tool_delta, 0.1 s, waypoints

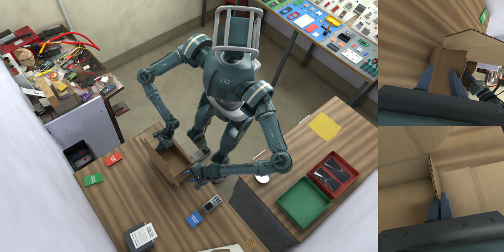R -150 1476 719, -41 84 -36, -64 1 76, 2. L 21 1366 513, -60 79 15, -55 -54 64, 36. Base. Camera 1503, 2 86 52, 100 -2 0

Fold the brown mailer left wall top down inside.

R496501506500500501498 L494516516508504503513 B500500500
